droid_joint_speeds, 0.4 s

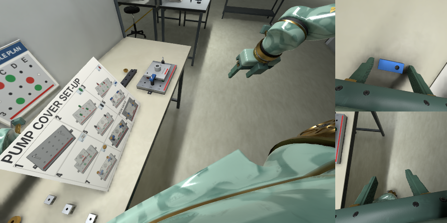R joints 18 121 -29 127 -109 53 44, 374 -479 1071, 37 -14 -92, -39 -92 -1, 64. L joints 55 55 -68 95 -143 74 7, 523 319 865, 32 -7 -94, -22 -98 0, 76. Torso joints 364. Base. Camera 123 -32 1391, 53 -26 -80, -44 -90 0

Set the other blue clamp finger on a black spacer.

[0.00, 0.00, 0.00, 0.00, 0.00, 0.00, 0.00, 0.42, 0.00, 0.00, 0.00, 0.00, 0.01, 0.00, -0.01, 0.61, 0.000, 0.000, 0.000, 0.000]
